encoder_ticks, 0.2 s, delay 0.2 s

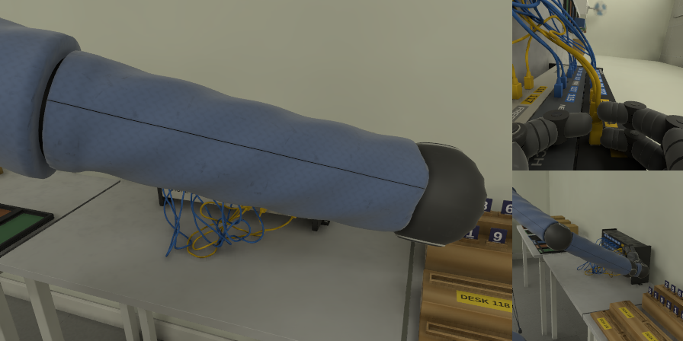R joints 49 65 -77 72 11 75 69, 799 -448 186, 19 98 7, -5 -6 100, 4, tips 0 -16 158, 15 9 158, -15 13 160. Torso joints 718. Base. Camera -197 -680 624, 87 29 -39, 30 -95 -4
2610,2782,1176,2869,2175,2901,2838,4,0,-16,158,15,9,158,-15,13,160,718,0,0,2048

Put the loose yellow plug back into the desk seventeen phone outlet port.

2619,2766,1178,2842,2169,2910,2840,0,0,4,145,15,-6,150,-15,-6,149,718,0,0,2048
